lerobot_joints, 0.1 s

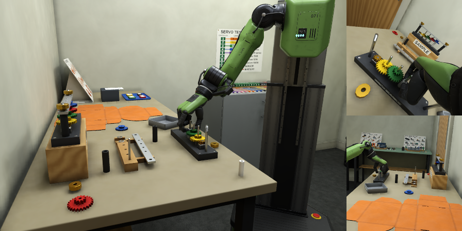R joints 5 28 105 -78 44, 502 -375 37, 5 -6 -100, 78 -63 8, 2, tips 19 34 106, 19 57 108, 7 45 63, -10 43 56. Torso joints 715. Base. Camera 1311 -136 312, -91 -33 -24, -34 94 0
{"j1.pos": 4.7, "j2.pos": 28.2, "j3.pos": 104.8, "j4.pos": -78.4, "j5.pos": 44.4, "grip.pos": 2, "thumb_x.pos": 18.5, "thumb_y.pos": 34.1, "thumb_z.pos": 106.1, "index_x.pos": 18.8, "index_y.pos": 56.9, "index_z.pos": 107.5, "middle_x.pos": 6.6, "middle_y.pos": 44.8, "middle_z.pos": 63.0, "ring_x.pos": -9.9, "ring_y.pos": 43.1, "ring_z.pos": 56.0, "t1.pos": 715.2, "forward.pos": 0.0, "left.pos": 0.0, "turn_left.pos": 0.0}

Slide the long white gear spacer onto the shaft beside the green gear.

{"j1.pos": 4.7, "j2.pos": 28.2, "j3.pos": 104.8, "j4.pos": -78.4, "j5.pos": 44.3, "grip.pos": 0, "thumb_x.pos": 18.5, "thumb_y.pos": 36.1, "thumb_z.pos": 105.1, "index_x.pos": 18.8, "index_y.pos": 54.4, "index_z.pos": 106.5, "middle_x.pos": 6.6, "middle_y.pos": 44.8, "middle_z.pos": 63.0, "ring_x.pos": -9.9, "ring_y.pos": 43.2, "ring_z.pos": 56.0, "t1.pos": 715.1, "forward.pos": 0.0, "left.pos": 0.0, "turn_left.pos": 0.0}
